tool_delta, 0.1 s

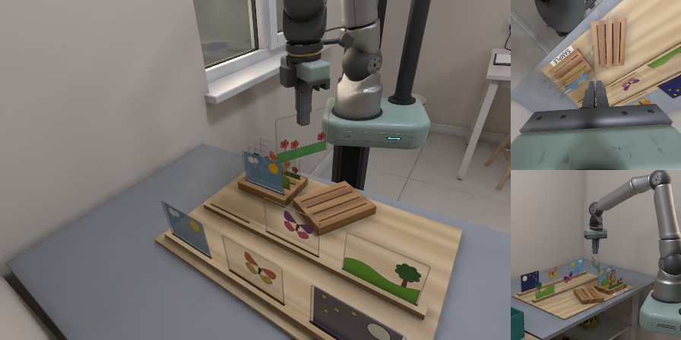R 80 250 570, -1 100 0, 38 0 -93, 2. Base. Camera 493, -5 54 84, 100 9 0

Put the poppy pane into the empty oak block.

R539508537499500499498 B500500500
